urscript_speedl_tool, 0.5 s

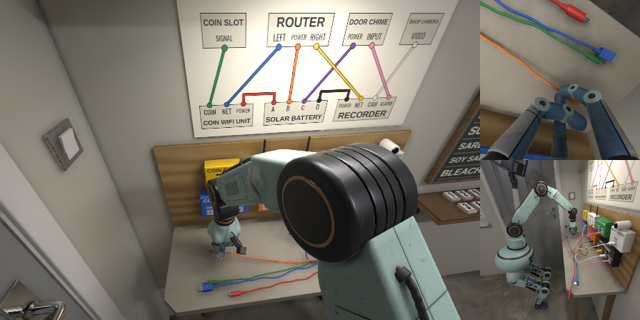R -51 616 405, -6 100 0, -100 -6 -6, 12, tips 0 28 102, 6 3 145, -6 3 145. Base. Head -8 34. Camera 1428, 0 56 83, 100 0 0

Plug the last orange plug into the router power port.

speedl(in_tool([-0.008, -0.060, -0.110, 0.02, -0.03, 0.65]), a=5)
rq_move(217)
set_thumb([0.000, 0.000, 0.000])
set_index([0.000, 0.000, 0.000])
set_middle([0.000, 0.000, 0.000])
set_base([0.000, 0.000, 0.000])
set_head([0.00, 0.00])
